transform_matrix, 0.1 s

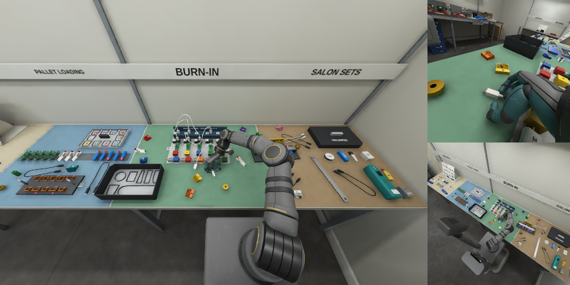R 425 159 -1, -49 -13 -86, -22 98 -3, 13, tips 14 21 90, 14 57 92, 5 37 62. Base. Head 0 48. Camera 19 159 699, 67 0 -74, 0 -100 0
matrix: -0.841 -0.219 -0.494 0.425 -0.175 0.975 -0.134 0.159 0.512 -0.026 -0.859 -0.001; gripper: 0.013; thumb: 0.014 0.021 0.090; index: 0.014 0.057 0.092; middle: 0.005 0.037 0.062
base: 0.000 0.000 0.000
head: 0.000 0.839

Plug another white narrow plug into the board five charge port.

matrix: -0.881 -0.218 -0.420 0.424 -0.190 0.976 -0.107 0.161 0.433 -0.015 -0.901 0.006; gripper: 0.014; index: 0.013 0.059 0.093
